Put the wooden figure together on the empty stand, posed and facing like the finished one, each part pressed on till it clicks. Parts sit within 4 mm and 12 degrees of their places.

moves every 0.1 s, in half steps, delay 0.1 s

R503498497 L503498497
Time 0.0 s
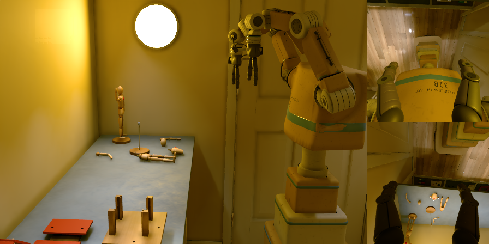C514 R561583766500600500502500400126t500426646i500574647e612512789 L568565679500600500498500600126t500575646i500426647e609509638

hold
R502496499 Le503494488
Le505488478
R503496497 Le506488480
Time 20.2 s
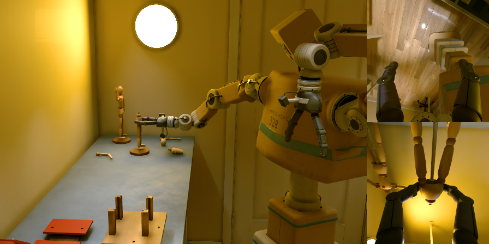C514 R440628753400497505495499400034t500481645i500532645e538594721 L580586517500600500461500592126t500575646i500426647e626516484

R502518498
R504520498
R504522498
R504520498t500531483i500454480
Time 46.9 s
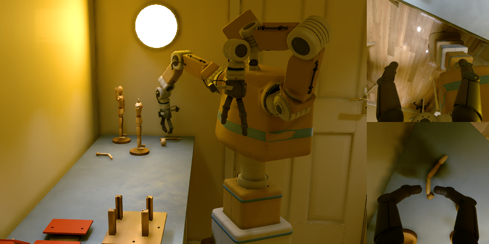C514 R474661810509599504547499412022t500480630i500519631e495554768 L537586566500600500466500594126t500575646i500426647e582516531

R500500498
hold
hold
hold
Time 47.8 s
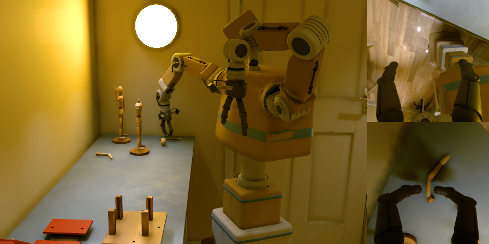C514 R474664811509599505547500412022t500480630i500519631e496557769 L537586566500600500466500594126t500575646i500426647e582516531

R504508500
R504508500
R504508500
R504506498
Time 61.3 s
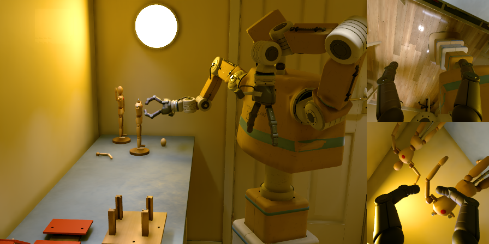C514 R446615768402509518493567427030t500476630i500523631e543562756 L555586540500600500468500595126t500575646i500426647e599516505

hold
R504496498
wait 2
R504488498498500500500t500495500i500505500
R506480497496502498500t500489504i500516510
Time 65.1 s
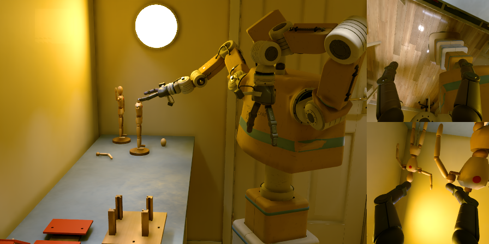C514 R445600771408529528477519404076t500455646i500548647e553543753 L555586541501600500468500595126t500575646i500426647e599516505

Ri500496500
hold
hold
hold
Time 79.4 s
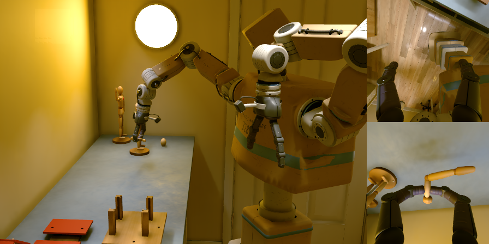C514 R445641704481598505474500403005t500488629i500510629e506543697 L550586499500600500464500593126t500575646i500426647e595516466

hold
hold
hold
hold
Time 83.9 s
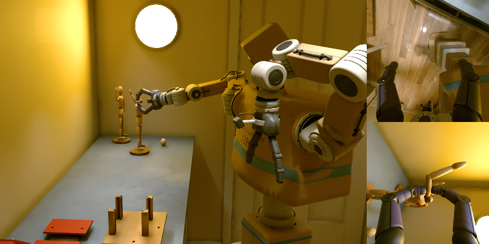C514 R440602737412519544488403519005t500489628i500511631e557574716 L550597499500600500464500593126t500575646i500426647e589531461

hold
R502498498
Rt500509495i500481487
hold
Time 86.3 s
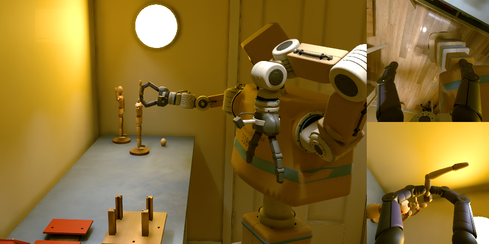C514 R443593735402488517515402513004t500488630i500510630e567589714 L550597500500600500464500593126t500575646i500426647e589531461

R482540501
R486528501
R492516501
R498506500
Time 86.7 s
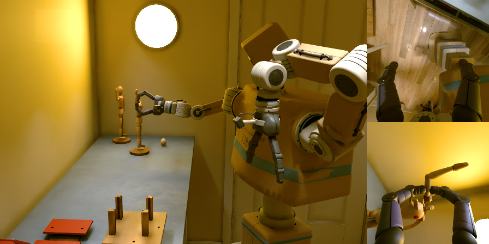C514 R438601735402487517515402513004t500488630i500510630e561594715 L550597499500600500464500593126t500575646i500426647e589531461

R502502500
R502498500
hold
hold
hold
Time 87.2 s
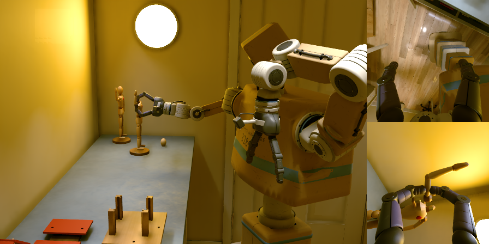C514 R438602736402487517515402513004t500488630i500510630e560595715 L550597499500600500464500593126t500575646i500426647e589531461

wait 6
R504498498502502494500
R504498498501502484500
R504500498501502482500
R504502500499500490500
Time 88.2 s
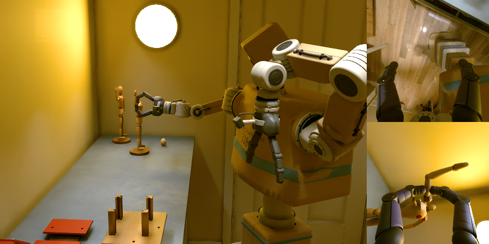C514 R438603735402492518510401512004t500488630i500510630e560592716 L550597500500600500464500593126t500575646i500426647e589531461

R504504500
R502506500
R502506500
R502506498
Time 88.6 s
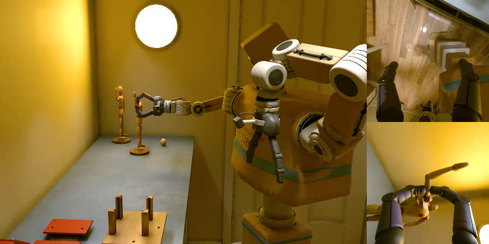C514 R438605736402497518505401513004t500488630i500510630e561591716 L550597500500600500464500593126t500575646i500426647e589531461

R504506498
R504508500
R502504500500500500500
hold
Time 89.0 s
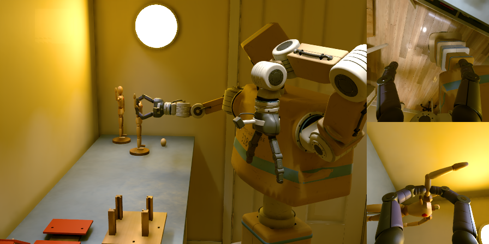C514 R438607735402497518505401513004t500489630i500510630e560591716 L550597500500600500464500593126t500575646i500426647e589531461

R502500500
hold
hold
Rt500509495i500485491
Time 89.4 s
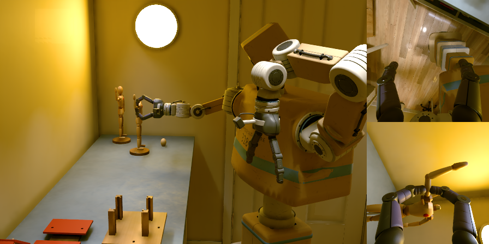C514 R438607735402497518505401512004t500489630i500510630e560592716 L550597499500600500464500593126t500575646i500426647e589531461

Rt500503498i500494497
Rt500499500i500501500
Rt500497500i500503500
Rt500495500i500504500
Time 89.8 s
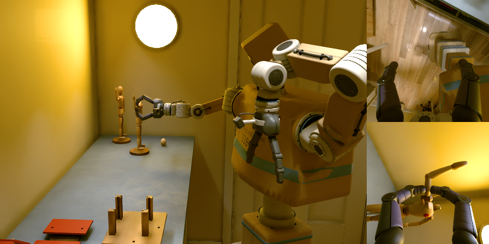C514 R438607735402497518505401513007t500487630i500511631e560592716 L550597499500600500464500593126t500575646i500426647e589531461

Rt500487500i500513500
Rt500490500
Rt500494500i500508500
hold
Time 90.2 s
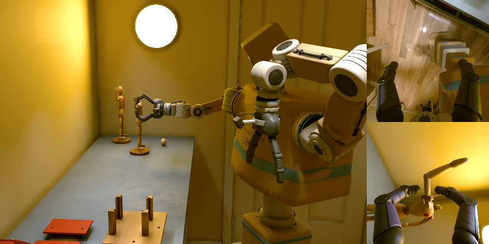C514 R438608736402497518505401513029t500476630i500522631e560592716 L550597500500600500464500593126t500575646i500426647e589531461

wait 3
R504496498
R506496498
R510496497
R514496497
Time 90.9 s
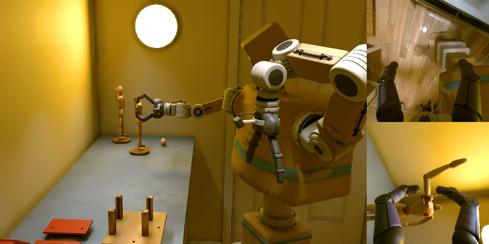C514 R439607735402497518505401513031t500476630i500523631e560592716 L550597499500600500464500593126t500575646i500426647e589531461

R520496496
R524496496
R524496494
R522496496
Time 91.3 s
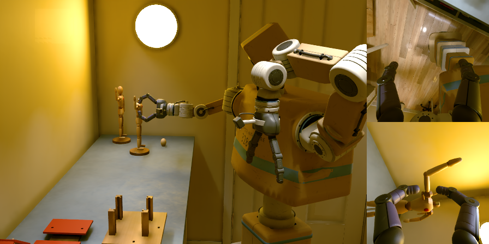C514 R442607735402497518505401513031t500476630i500523631e564591715 L550597499500600500464500593126t500575646i500426647e589531461

R516496497
R510496497
hold
R504496500
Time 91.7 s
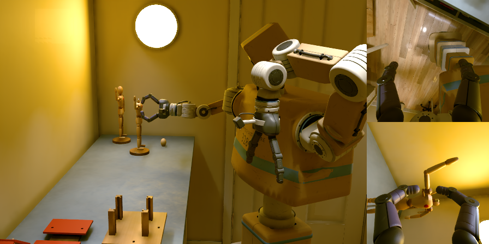C514 R445608734402497518505401513031t500476630i500523631e567591714 L550597499500600500464500593126t500575646i500426647e589531461

hold
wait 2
R504492498494498498500t500491502i500511503
R504490498488496497500t500487509i500521515
R504488500478492496500t500481515i500519515
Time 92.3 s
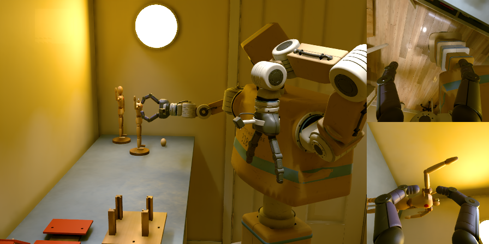C514 R445607734402498517505401514034t500474631i500525631e567590714 L550597500500600500464500593126t500575646i500426647e589531461

R504488500465488493500t500487512
R504488498457484489500t500493507
R503484494451484486500
R505482492448486482500
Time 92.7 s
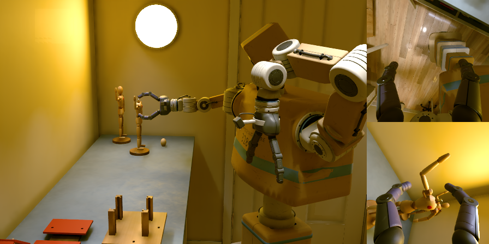C514 R445606734401507508497407537071t500456646i500544646e568586714 L550597499500600500464500593126t500575646i500426647e589531461

R505484492446488480500t500499499
R504484496446490480500t500499500
R502484498446490476500
R502484498448492474500
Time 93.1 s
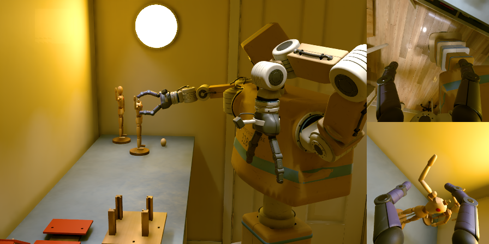C514 R446603732402521494481430569072t500455646i500544646e567580715 L550597499500600500464500593126t500575646i500426647e589531461

R502484500450494474500
R502484500449496470500
R502486500451498470500
R502488500460500473500
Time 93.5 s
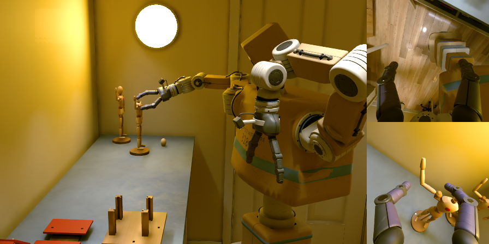C514 R446601732409535478466467588072t500455646i500544646e560574716 L550597500500600500464500593126t500575646i500426647e589531461

R502492500468500479500e460490503
R502496498479500484500e464500503
R500500498485500489500
R500504498494500495500
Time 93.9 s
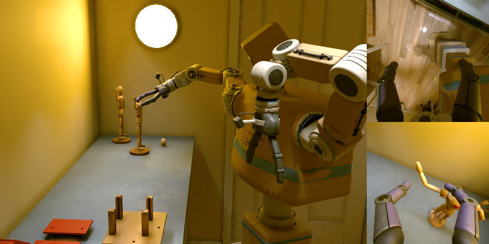C514 R446600732416543468463497593072t500455646i500544646e551572717 L550597500500600500464500593126t500575646i500426647e589531461

R502508498
R504510500
R504510502
R502508502
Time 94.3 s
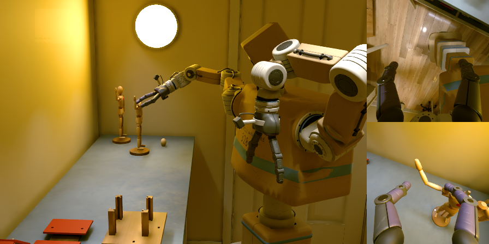C514 R446603732417544466463500593072t500455646i500544646e550572717 L550597499500600500464500593126t500575646i500426647e589531461

R502508500
R502510498
R502512500
R504514500i500500501
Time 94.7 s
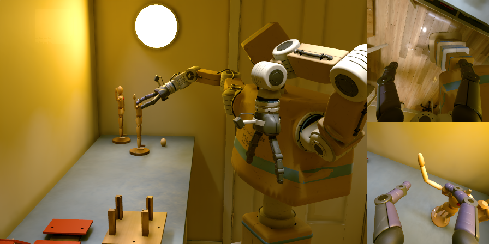C514 R446604732416544467462499593073t500455646i500545646e550574717 L550597499500600500464500593126t500575646i500426647e589531461

R504518500
R502520500
R502522502 L500498502
R502522502
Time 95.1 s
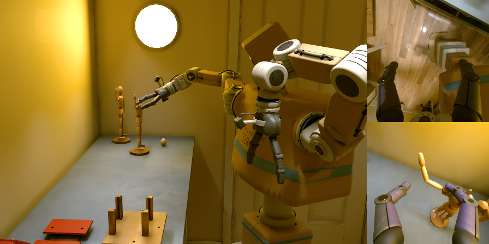C514 R446604732416543467462497593074t500455646i500545646e550574717 L550597499500600500464500593126t500575646i500426647e589531461

R502520502i500499501
R502510502
R502496502i500498501
R502484500e486494497
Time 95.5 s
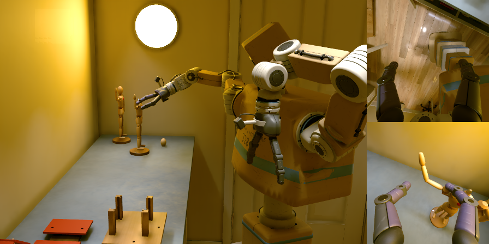C514 R446604732416543467462496593074t500455646i500546647e551574717 L550597499500600500464500593126t500575646i500426647e589531461

R502474498e486498499
R504470498
R510474499i500501500
R516478503
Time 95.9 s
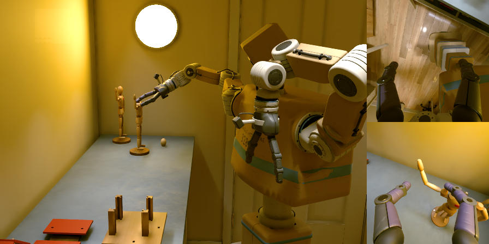C514 R446601732417544467463500593072t500455646i500544647e549573717 L550597500501600500464500593126t500575646i500426647e589531461

R521480506
R519482507
R516486503
R510490501
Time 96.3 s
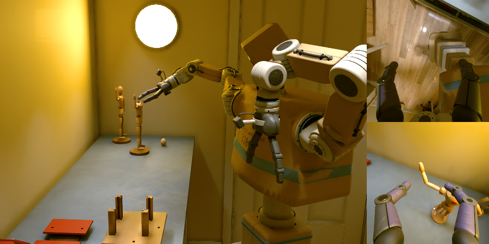C514 R449597733417544467463500593073t500455646i500544647e551571717 L550597500500600500464500593126t500575646i500426647e589531461

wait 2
R502496498
hold
Rt500496501i500504500
Rt500486502i500514501
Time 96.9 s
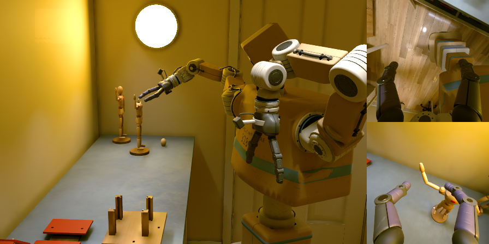C514 R450596734417544466463500593073t500455646i500544647e551570716 L550597500500600500464500593126t500575646i500426647e589531461

Rt500478501i500523500
Rt500479500i500525499
Rt500483498
Rt500492498
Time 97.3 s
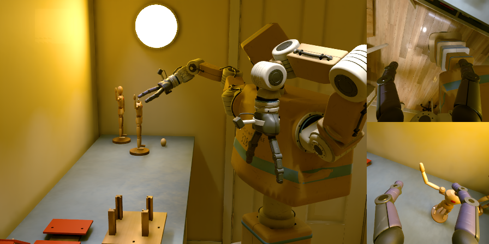C514 R450596734417544466463500593115t500434648i500566648e551570716 L550597499500600500464500593126t500575646i500426647e589531461

hold
hold
R512484501504500500500t500505500i500494500
R520470504510498499500t500513500i500488500
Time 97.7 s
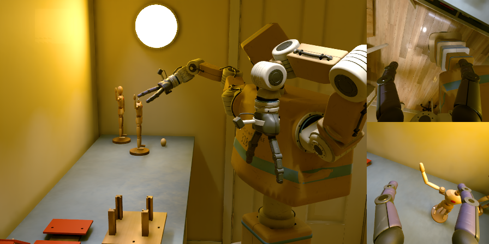C514 R450596734417544466463500593126t500426646i500574647e551570716 L550597499500600500464500593126t500575646i500426647e589531461

R527462506526496496500i500488500
R527464508542494493500t500510500i500489500
R527482512559490487500t500506500i500489500
R528506518569486482500t500505500i500489500
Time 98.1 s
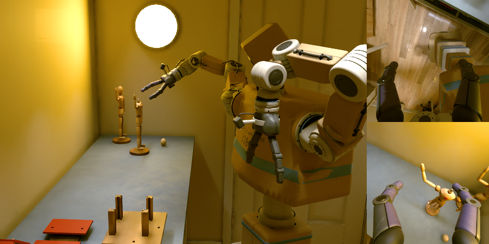C514 R455590735419552473460484590105t500439646i500561647e554562714 L550597500500600500464500593126t500575646i500426647e589531461

R528528524570482478500t500505500i500489500
R528540528566480477500t500506500i500489500
R529548532562478475500t500507500i500489500
R529552534560476471500t500508500i500489500
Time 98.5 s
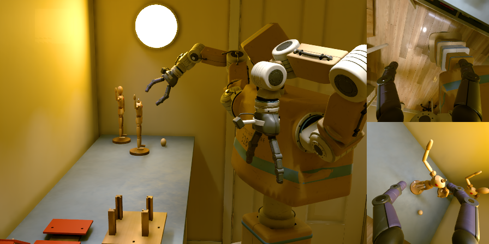C514 R460596741431572496445450567085t500446646i500548647e555550710 L550597499500600500464500593126t500575646i500426647e589531461

R531550536554476468500t500508500i500489500
R531550538551474466500t500508500i500495500
R529552542549474462500t500508500i500495500e457470483
R527552542547474460500t500508500
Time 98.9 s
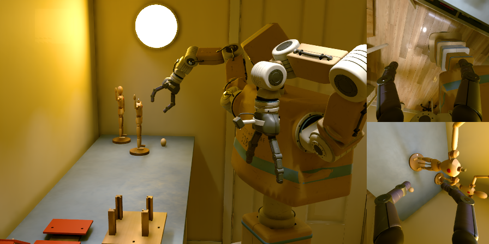C514 R467608750448584518422445530063t500456646i500536647e551543706 L550597499500600500464500593126t500575646i500426647e589531461

R526554544543474458500t500501499i500495499
R524560544541472457500t500508499i500485497
R516568543536474455500t500504499i500495499
R507576540531476457500t500513498i500487497
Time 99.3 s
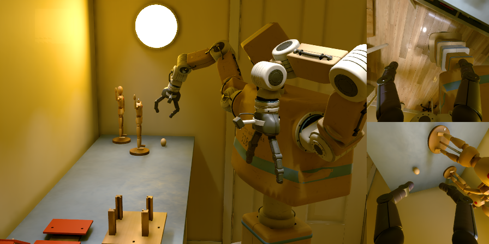C514 R472621760469588537405468497051t500462646i500530646e538541704 L550597499500600500464500593126t500575646i500426647e589531461

R499586538523480466500t500500501i500508501
R495592537516486475500t500498501
R495586533511494485500
R494570527505498494500i500505501
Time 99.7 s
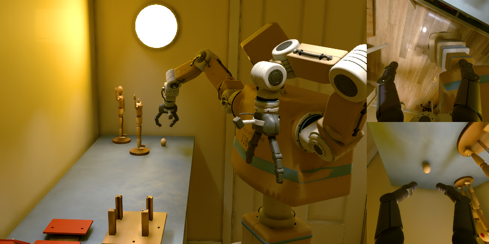C514 R472640769486586549402496479044t500468646i500528646e522552706 L550597499500600500464500593126t500575646i500426647e589531461

R497550518502498498500
R499532512
R500516506
R500506502
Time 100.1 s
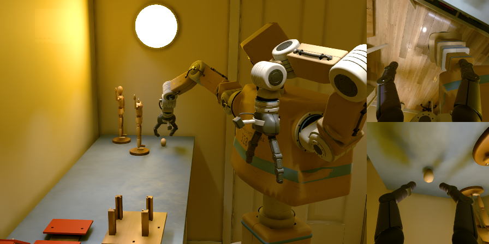C514 R471652774489585551403501477050t500466646i500533647e517564708 L550597500500600500464500593126t500575646i500426647e589531461

hold
R502498498
hold
hold
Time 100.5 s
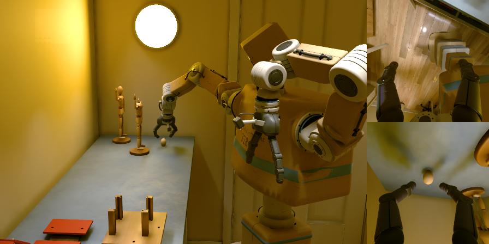C514 R471654775488585551403500477050t500466646i500533647e517565708 L550597499500600500464500593126t500575646i500426647e589531461

hold
R502500502
R502504504
R500510506
R499512510
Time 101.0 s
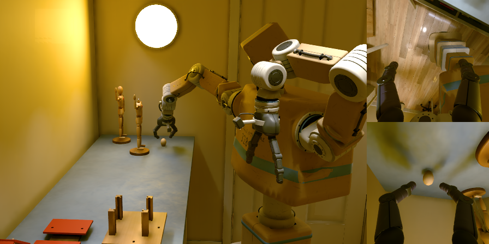C514 R471655775488585551403500477050t500466646i500533647e516566708 L550597499500600500464500593126t500575646i500426647e589531461

R499518512
R499522514
R499520512e490534499
R501514510
